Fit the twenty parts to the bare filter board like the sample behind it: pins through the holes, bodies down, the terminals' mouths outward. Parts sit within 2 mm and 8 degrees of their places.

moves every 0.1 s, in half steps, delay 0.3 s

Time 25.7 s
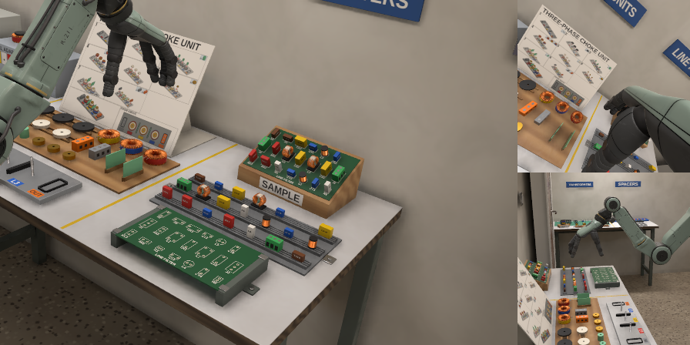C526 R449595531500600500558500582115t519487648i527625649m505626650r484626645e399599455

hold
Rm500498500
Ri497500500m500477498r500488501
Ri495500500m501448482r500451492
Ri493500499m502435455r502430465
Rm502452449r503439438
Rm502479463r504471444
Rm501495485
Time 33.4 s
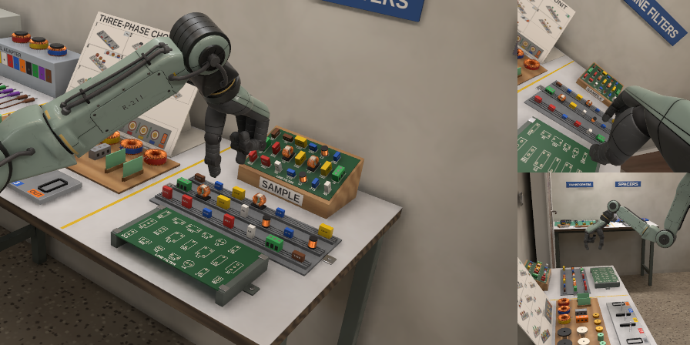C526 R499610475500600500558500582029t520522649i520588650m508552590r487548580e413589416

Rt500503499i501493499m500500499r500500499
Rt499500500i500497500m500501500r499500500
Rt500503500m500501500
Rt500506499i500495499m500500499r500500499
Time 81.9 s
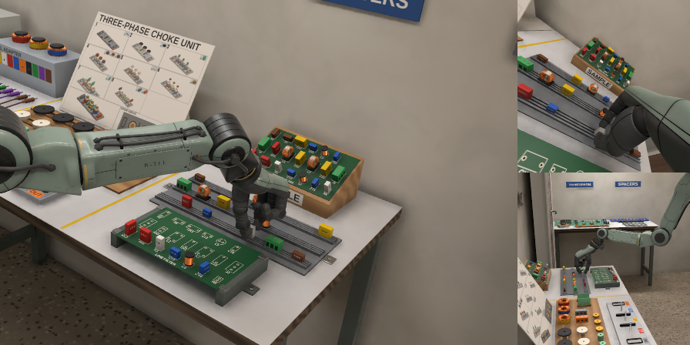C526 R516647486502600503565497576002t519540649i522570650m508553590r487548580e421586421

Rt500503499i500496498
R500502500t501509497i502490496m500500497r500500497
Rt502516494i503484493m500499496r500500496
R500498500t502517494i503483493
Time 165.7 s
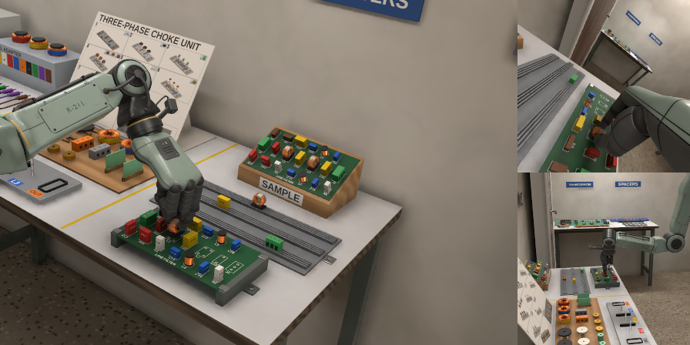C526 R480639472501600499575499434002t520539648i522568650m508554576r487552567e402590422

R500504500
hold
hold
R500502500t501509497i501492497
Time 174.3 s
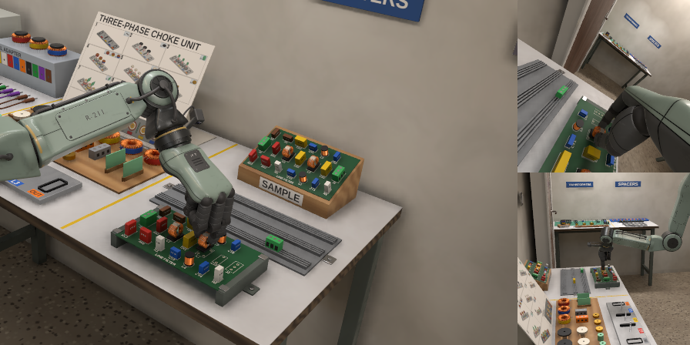C526 R494638463504600496575495434002t520541648i522569650m508554576r486552567e405590422

R500508500
R500508500
hold
hold
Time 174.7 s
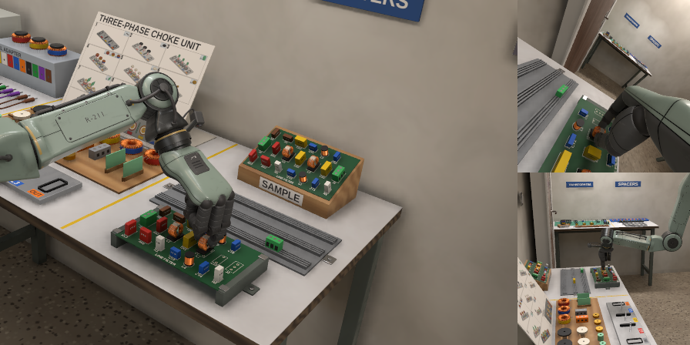C526 R495640463504600496575495434002t520541648i522569650m508554576r486552567e405590421

hold
R500502500t502508498i501491497
R500504500t500500501i500499500
Rt500499500i500501500
hold
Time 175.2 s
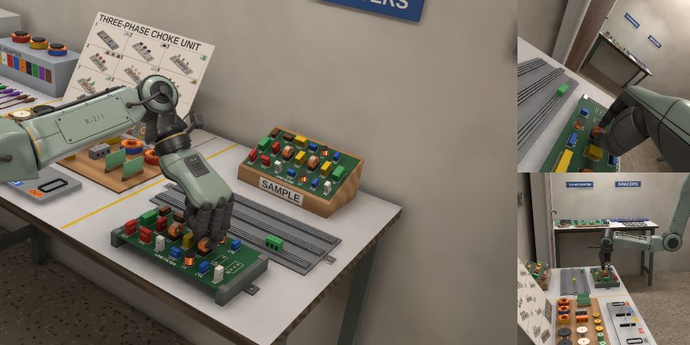C526 R495640463504600496575495434002t520541648i522569650m508554576r486552567e405590421

R500502500t500500499i500501500
R500498500t500499500i500501500
Rt500496500i499504500
Rt500496500i499504500
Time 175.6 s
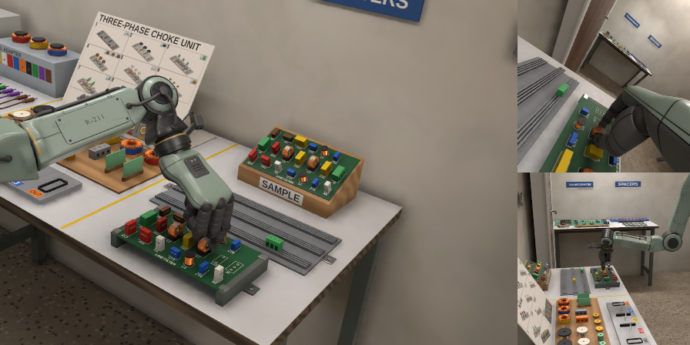C526 R495641463504600496575495434005t520539648i522571651m508554576r486552567e405590421

R500496500t500497500i499504500m500500502r500499502
R500488500t500499500r500499503
R500478500t500501500m500501504r500498506
R500474500m500499508r501497508
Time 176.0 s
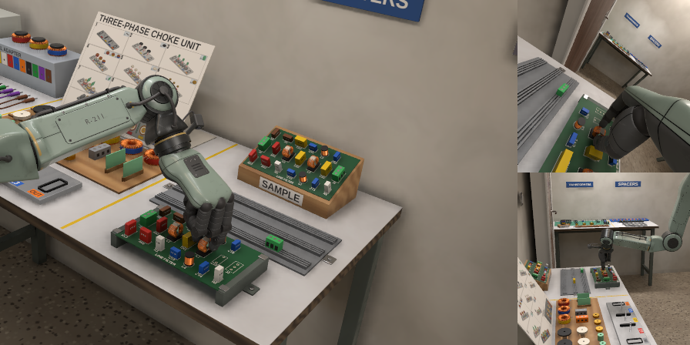C526 R495640463504600496575495434011t519535648i521575651m508554576r486552567e405590421

R500482500i500501499m500499505r501498508
R500494500m500500503
Rm499500503r500500503
Rr500500502
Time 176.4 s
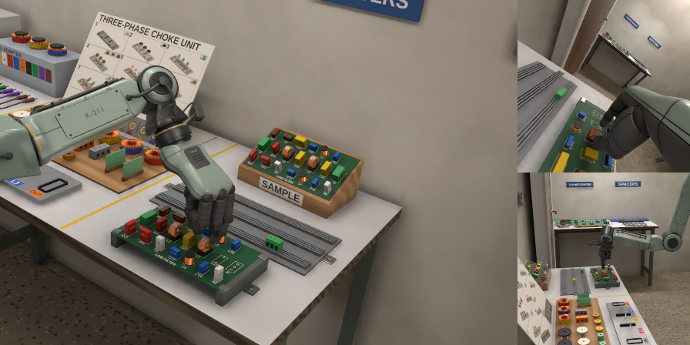C526 R494636463504600496575495434010t520536648i521576650m508553584r487549577e405590422

R501498501t500497500i499503500m500500503
R506490503500492500500t500496500i499504500m500500503
R514484506499482501500
R526486511497466503500
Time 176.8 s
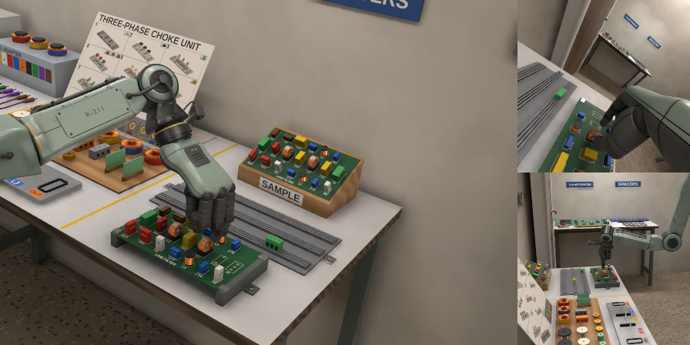C526 R495635463504600496576495435012t519534648i521578650m508553587r487549579e406590422

R537490517497450503500m500499501
R541496522496438501500
R546502523496432501500
R546506523496434501500
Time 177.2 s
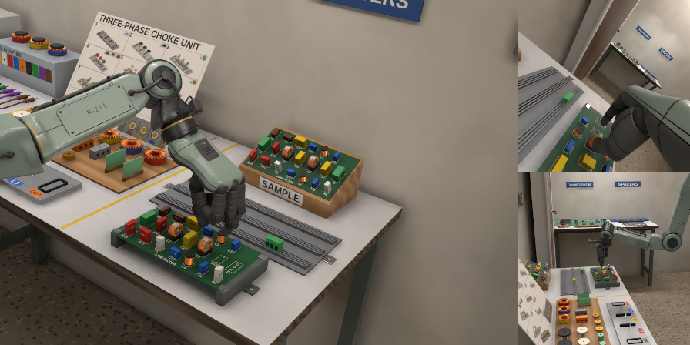C526 R500633465503600495590495456016t519532648i520581650m508553589r487549579e406590421

R544508522497436500500
R544508522496438498500
R543510520496440498500
R540512520497442497500
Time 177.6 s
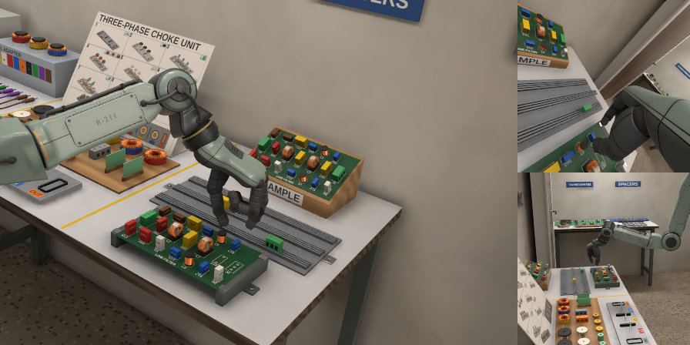C526 R511634471504600492599496511016t519532648i520581650m508552589r487549579e408590419

R537516520499444499500
R539518519499444499500
R537520517497446497500
R530522516497456497500
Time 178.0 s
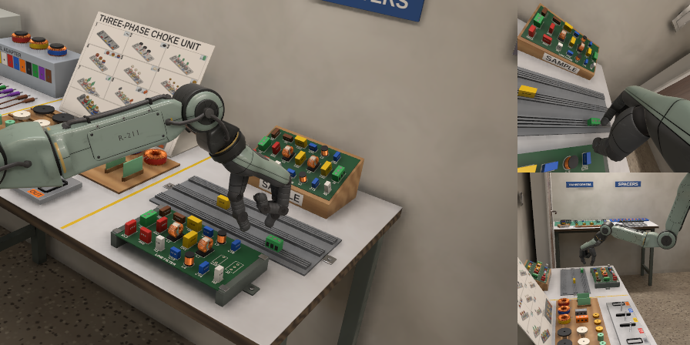C526 R519636475508599492588497548016t519532648i520581650m508552589r487549579e415588420

R524522511499468499500
R514518506501480499500
R504512502501492499500
R500506500
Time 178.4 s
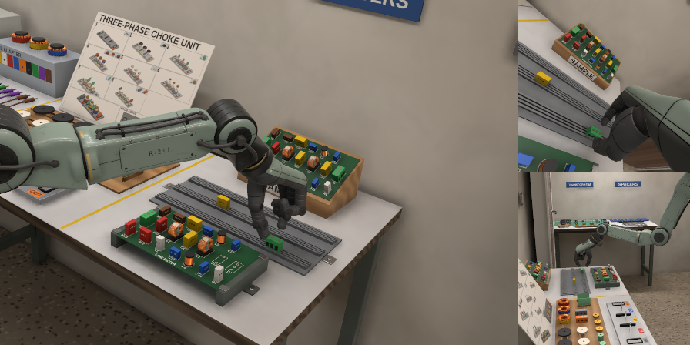C526 R527641478512599493567497574016t519532648i520581650m508552589r487549579e424585421

hold
hold
hold
hold
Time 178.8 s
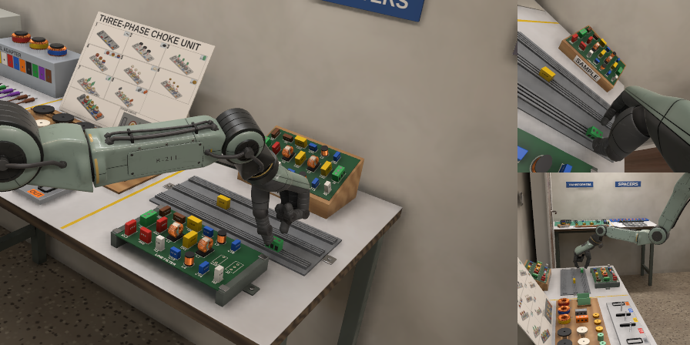C526 R527643478513599494564496577016t519532648i520581650m508552589r487549579e425584421

R499512501t500502500i500498500
R499522501t500504500i500497500
R500520500i500497500
R500512500t500503500i500496500
R500506500t500503500
Ri500496500
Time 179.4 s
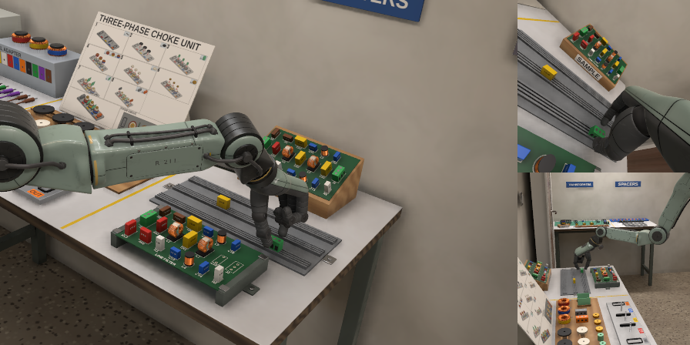C526 R527646479513599494564496577012t520534648i521579650m508552589r487549579e425584421

Rt500503500i501496500
Rt500503500
Rt500503500i501496500
Rt500503500i500496500
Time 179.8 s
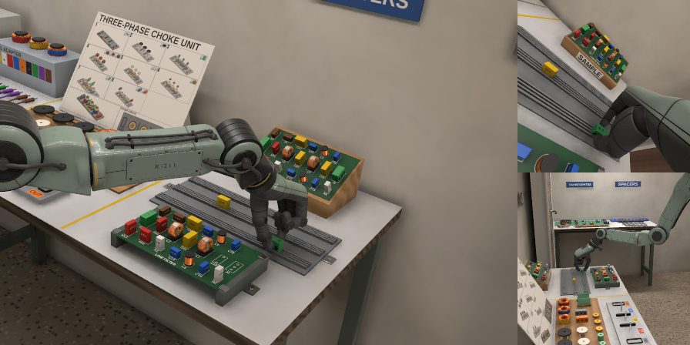C526 R527647479513599494564496577007t520538648i521575650m508552589r487549579e425584421

Rt500499500i499500500
R500498500t500506498i500494498m500500499r500500499
R500492500500498500500t501513496i502488496m500500496r500500496
R499484499500494500500t502517494i503484494
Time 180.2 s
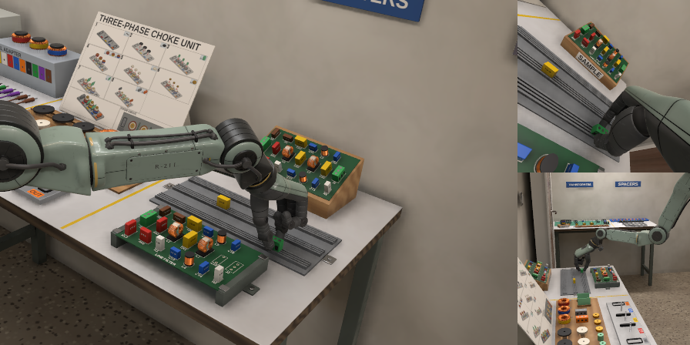C526 R527647479513599494564496577004t520539649i521572650m508552589r487549579e425584421

R492474488500480500500m500500496r500500496
R484470477500464500500t501516495m500500496r500500497
R480474469500452500500m500500496r500500497
R477478466500444500500i502485495m500500496r500500497
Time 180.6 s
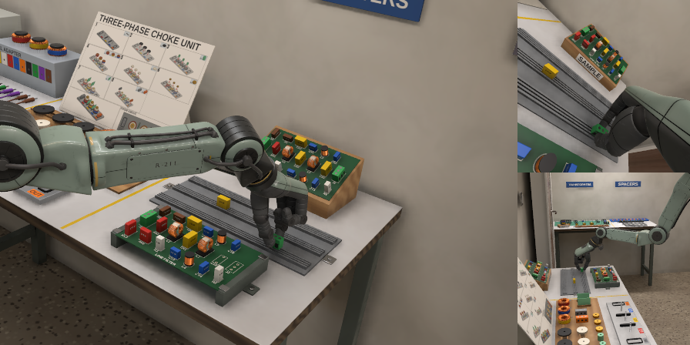C526 R527645478513599494561496579001t520541648i522571650m508552586r487549576e425585420

R476482465501438501500t502516495m500500496r500501497
R473486462501434501500
R471488459501430501500m500500497r500501497
R469490455500424503500
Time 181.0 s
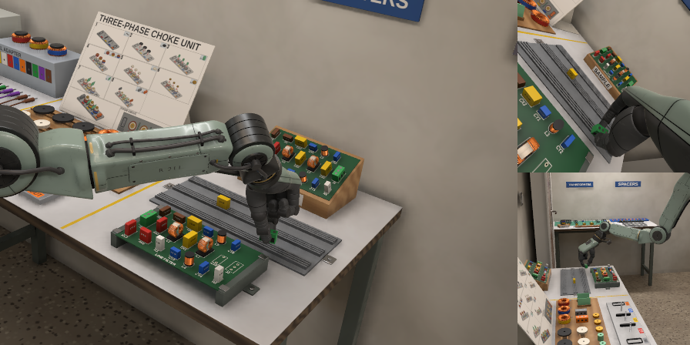C526 R522639472516599500527496596001t519541648i522571650m508552581r487549572e428584416

R468492453500418503500i503484494m500501498r500501498
R469496455500422503500
R472502458500430503500m500501498r499502499
R477508466499442501500
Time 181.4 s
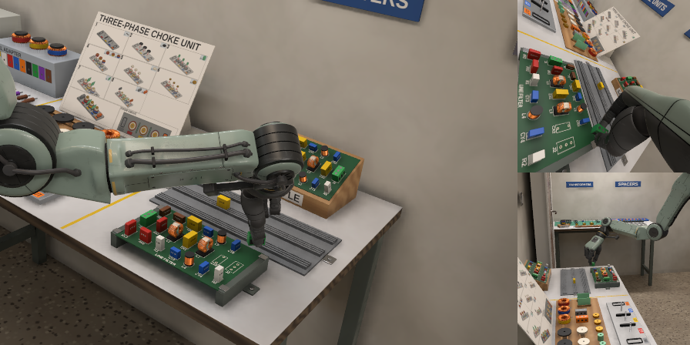C526 R515637463513599509472495596001t520542648i521571650m508553578r487550569e438579414

R484514477499458501500
R489518485497474503500
R495516494
R499510499499498501500
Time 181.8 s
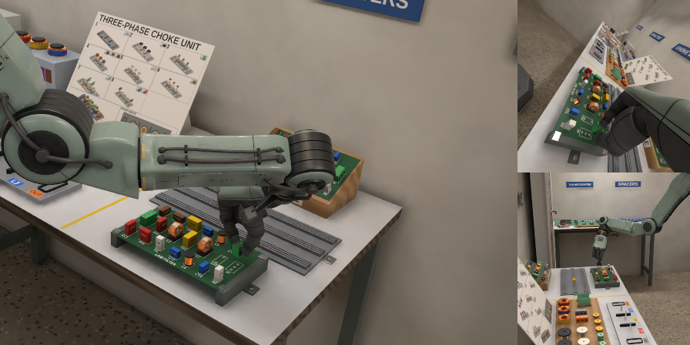C526 R509638455507599515428495569002t520542648i522571650m508554575r486552568e446574415

hold
R500500500500500500500
hold
hold
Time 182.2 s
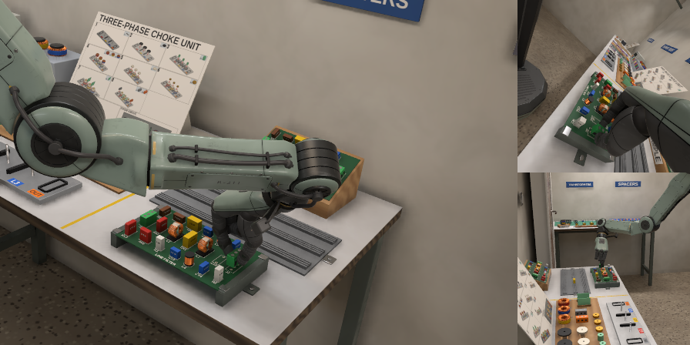C526 R508641454506599514425495566002t520542648i522571650m508554575r486552568e448573415

R500502500
R501504499501500501500
R501506499
R500508500
R499508499
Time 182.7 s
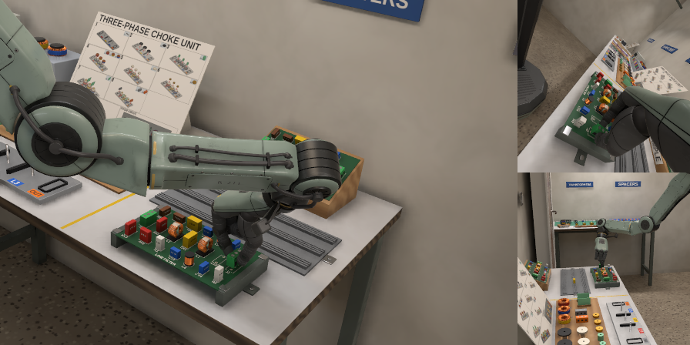C526 R508641454505599514425495566002t520542648i522571650m508554575r486552568e448573415

R500506500
R500504500
hold
hold
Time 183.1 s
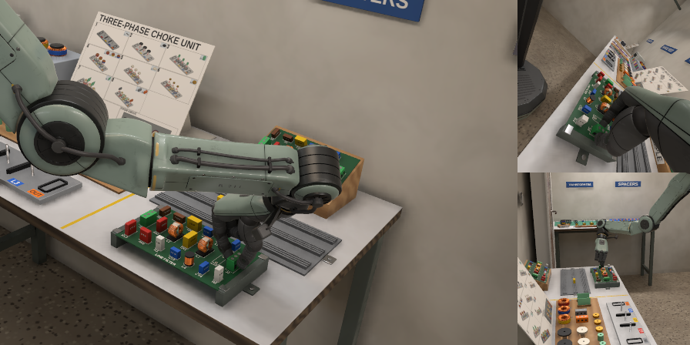C526 R509643453505599515425494566002t520542648i522571650m508554575r486552568e449573415

R500502500t501508498i501492498
Rt500499500i500499500
Ri500501500
hold
Rt500499500i500501500
Ri500501500
Rt500495500i499505500m500500501r500500501
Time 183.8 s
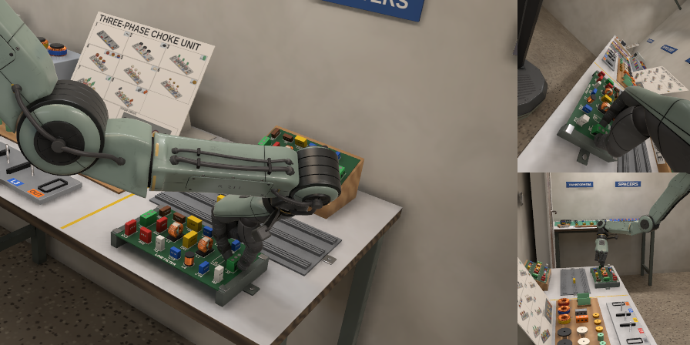C526 R509643454505599515425494566005t519540648i522573650m508554575r486552568e449573415

R500498500t500491500i498510499m500500502r500498505
R500494500t500488501i498512500m500499508r500499506
R500488503500502500500m500499505r500499506
R498480510500512500500m500498509r501499506
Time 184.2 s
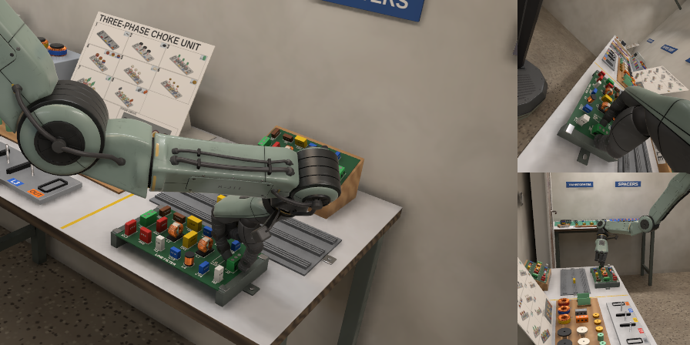C526 R509643454505599515425494566011t519535648i521577650m508554576r486551569e449573415

R496474520499526501500m500500507r501498505
R494476532499546501500m500500503r501498504
R492482542499562501500m500500503
R491488546499570501500m500500502
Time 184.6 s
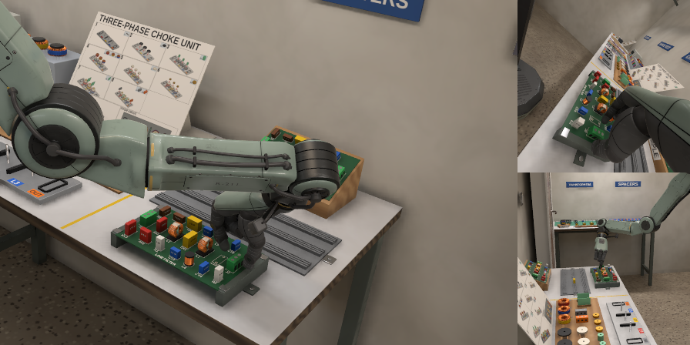C526 R508639456506599514432494573023t519526649i520586650m508552586r487549577e445575415

R492492551500574503500r500500501
R492494551500572503500
R494496546500568503500
R494498544501566501500
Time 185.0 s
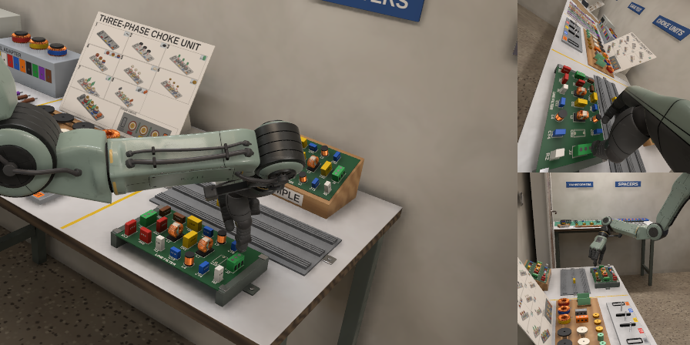C526 R507636467510599506484495599024t519526649i520586650m508552589r487548579e430584414

R495498542503562500500
R495498539501558501500
R496500537500556500500
R496502537500554500500
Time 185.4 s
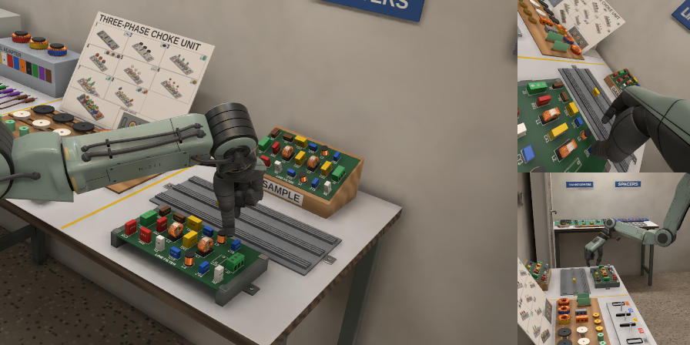C526 R506635475509600502527495596024t519526649i520586650m508552589r487548580e416588415

R496502534503550500500
R496502534503550500500
R496502534501550501500
R496502534500548500500
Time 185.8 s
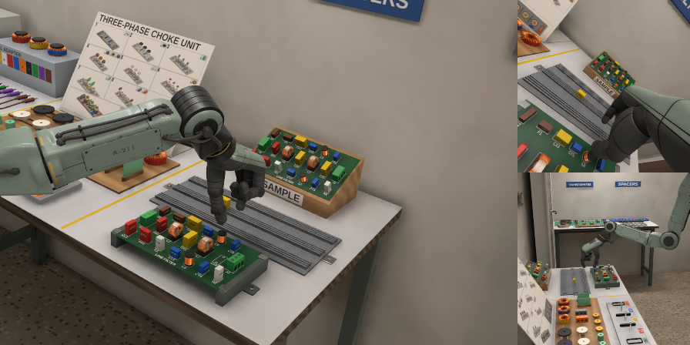C526 R504635484508600499567496574024t519526649i520586650m508552589r487548580e410590417

R496504534501548499500
R497504532503550500500
R496504534501550501500
R496504537501552501500
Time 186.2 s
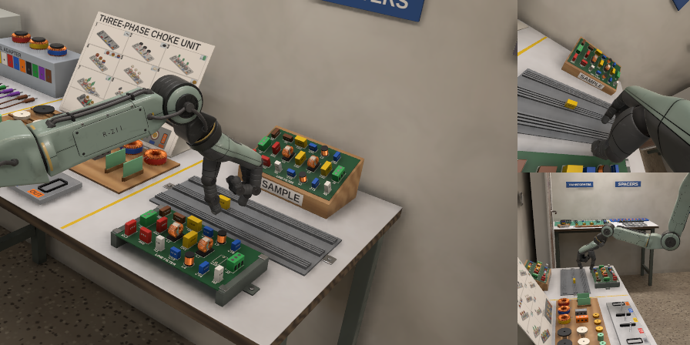C526 R504636490507600497588495548024t519526649i520586650m508552589r487548580e408589421

R496504537503552500500
R496506537503554500500
R495508539503558500500
R497508541503560500500
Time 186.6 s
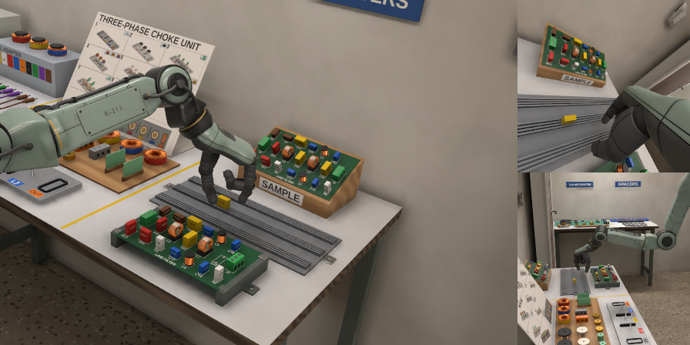C526 R502637499504600497600496505024t519526649i520586650m508552589r487548580e412587430

R495508539503558500500
R496510537503556500500
R496512531503548500500
R496514525503538500500
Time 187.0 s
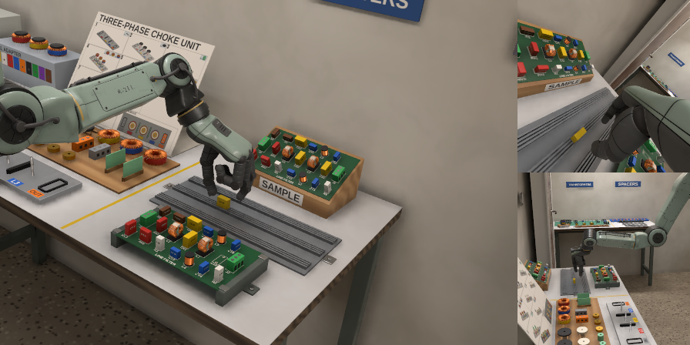C526 R501639508503600497592496460024t519526649i520586650m508552589r487548580e419579446

R498512515501524501500
R498510507500512500500
R499506501500506500500
R499502501
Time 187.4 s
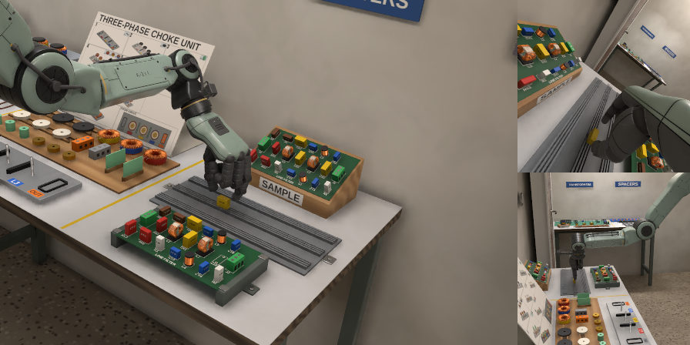C526 R501642512503600498580497440024t519526649i520586650m508552589r487548580e425570459

hold
hold
hold
R500512500t501503500i500498500
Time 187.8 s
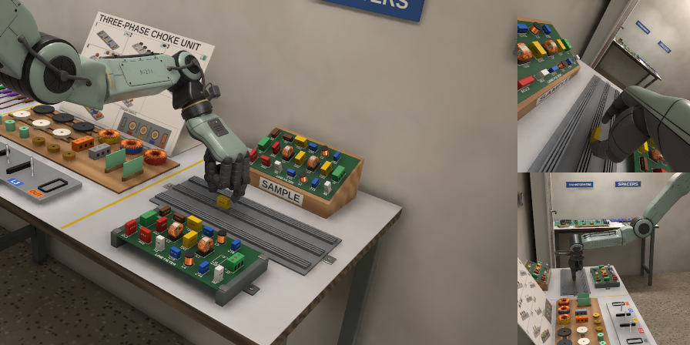C526 R501643513503600498578497437024t519526649i520586650m508552589r487548580e425569460

R500522500t500506500i500496500
R500520500t500506500i500495500
R501512501t500505500i500495500
R501506501t500505500i500495500
Rt500505500i501495500
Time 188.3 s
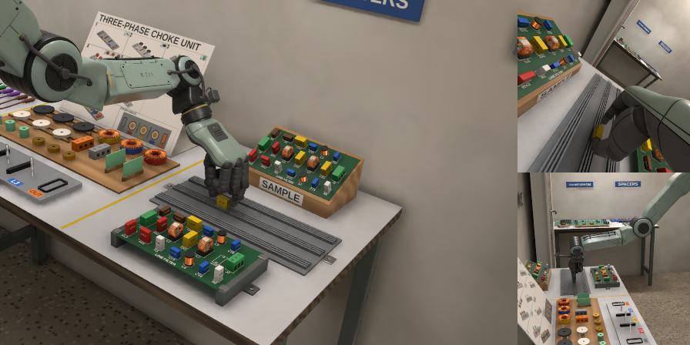C526 R500646513502600498578497437018t519531649i520583650m508552589r487548580e426568461

Rt500505500i501495500
Rt500501500i500499500
Rt501507498i501493498m500500499r500500498
Rt501514496i502486496m500500496r500500496
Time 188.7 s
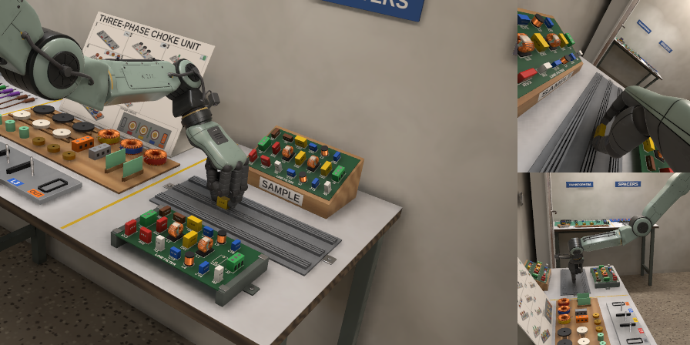C526 R501647513503600498578497437011t520535649i521579650m508552589r487548580e426567461

Rt502518494i503482494
Ri502483495m500500496r500500496
R499492499t501518495i502482495m500500496r500500497
R500484497500498500500m500500496r500500497
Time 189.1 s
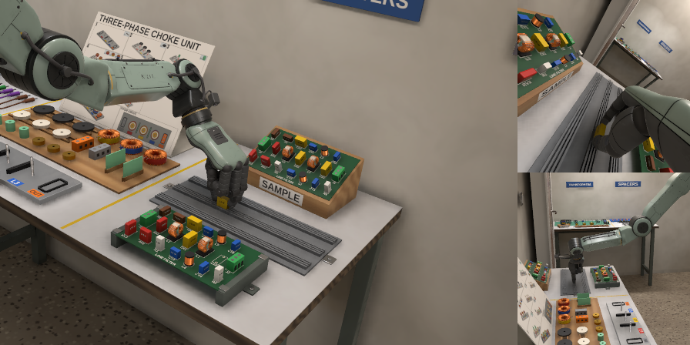C526 R501647513503600498578497437009t520537649i521577650m508552585r487548576e426567461

R501474489500490500500m500500496r500500497
R501468477500482500500
R500470467499474501500m500500496r500501497
R502474460500468500500
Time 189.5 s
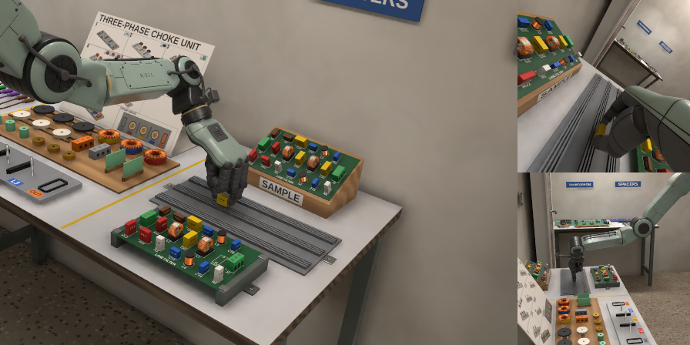C526 R501643511503600498581497442009t519537649i521577650m508552581r487548572e425570458

R502476455500464500500
R501478450500460500500t502518495m500501498r499501498
R501480442500454500500
R501482436499450499500
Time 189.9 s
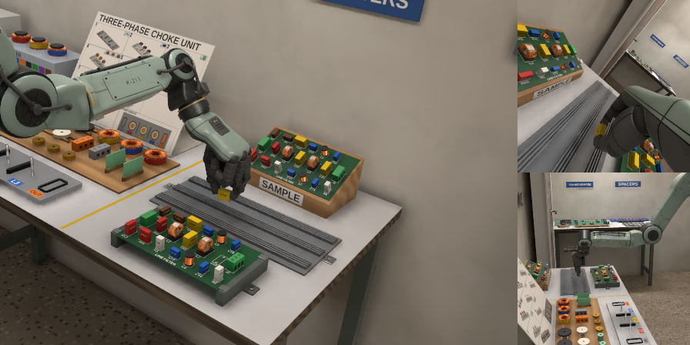C526 R501637504502600498592497460009t519537649i521577650m509552577r487549570e418580444

R503484435499448499500m500501499r500502499
R501488436500446500500
R501490436500448500500
R501494439500452500500
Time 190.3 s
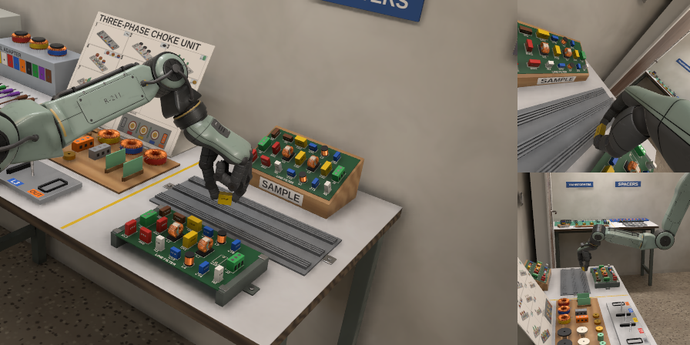C526 R501633490503600499600497497009t519537649i520577650m509553576r486551568e409588426

R501496442500454500500
R503500443499454499500
R503504443499454499500
R501506445500454500500
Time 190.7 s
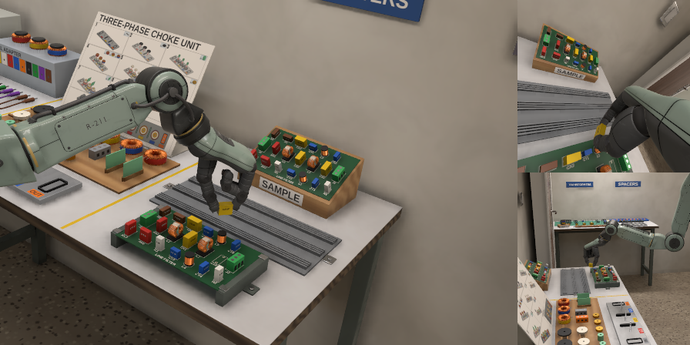C526 R501631477503600500594497535010t519537649i520577650m509554575r486552568e403591415

R501512445500454500500
R502522446499456499500
R502530458500466500500
R501534475500480500500
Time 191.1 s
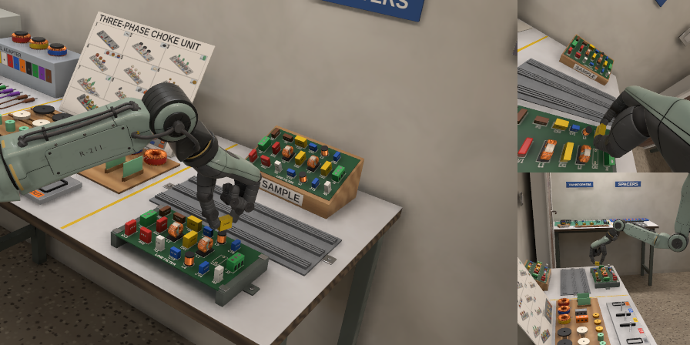C526 R502633465504600502576496565010t519537649i520577650m509554575r486552568e401592410

R501528489499490501500
R500518497
R499508501
hold
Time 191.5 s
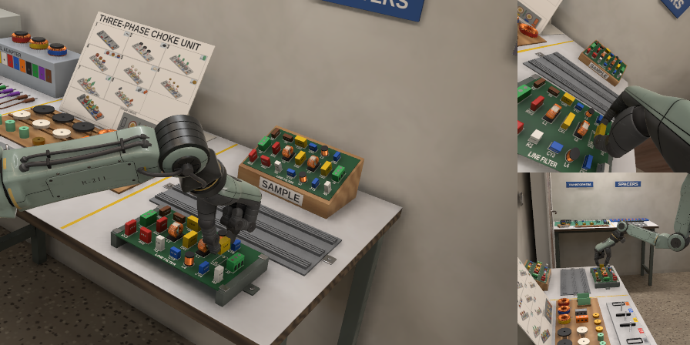C526 R502639458504600502562496578010t519537649i520577650m509554575r486552568e402591409

hold
R500500500
hold
hold
R499502499
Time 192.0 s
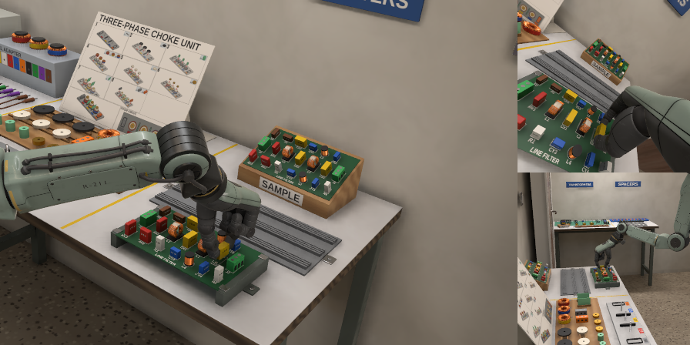C526 R502640458503600502562496578010t519537649i520577650m509554575r486552568e402591409

R499504499501498501500
R499506499
R501508499501500501500
R501510499
R500508500
hold
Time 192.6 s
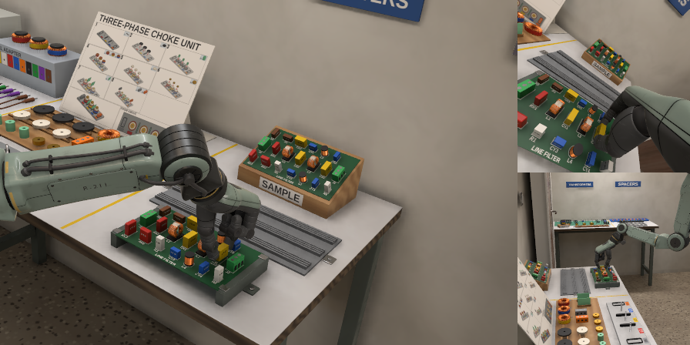C526 R502642458502600503562496579010t519537649i520577650m509554575r486552568e402591409

hold
hold
R500504500t501509498i501491498
Rt500501500i500500501
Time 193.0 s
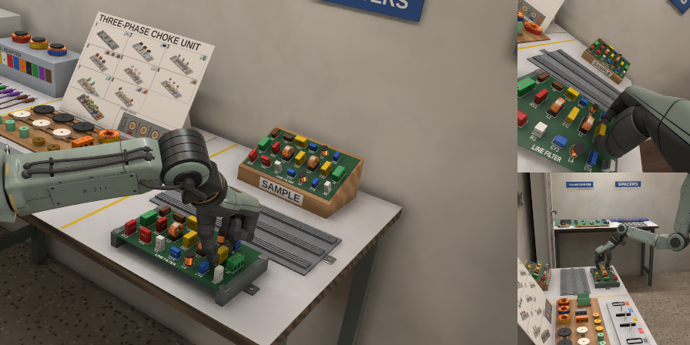C526 R502643458502600503562496578011t519536649i520578651m509554575r486552568e402591409

Rt500499500i500501500
hold
Rt500499500i500500499
R500500500t500499500i500501500
R500498500t500495500i499505500m500500501r500500501
Rt500494500m500499506r500498505
R500494500t500496500m500499507r500499506
